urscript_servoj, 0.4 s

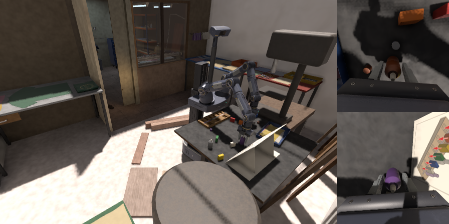R joints -1 62 -35 65 13 53 -109, 593 -347 840, 0 0 -100, 100 -7 0, 51. L joints -33 59 -18 92 -6 37 -65, 477 28 839, 0 0 -100, -100 3 0, 51. Torso joints 546. Base. Camera 989 -1538 1759, -64 58 -51, 67 74 0
servoj([-0.0248, 1.0749, -0.6025, 1.1273, 0.2305, 0.9300, -1.8991]) # right
rq_move(136) # right
servoj([-0.5683, 1.0369, -0.3115, 1.6133, -0.0963, 0.6503, -1.1300]) # left
rq_move(137) # left
set_torso([0.546])
set_base([0.000, 0.000, 0.0000])

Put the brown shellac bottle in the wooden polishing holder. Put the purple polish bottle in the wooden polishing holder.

servoj([-0.0237, 1.0762, -0.6021, 1.1242, 0.2306, 0.9327, -1.8991]) # right
rq_move(150) # right
servoj([-0.5679, 1.0350, -0.3113, 1.6156, -0.0964, 0.6472, -1.1306]) # left
rq_move(156) # left
set_base([0.000, 0.000, 0.0001])
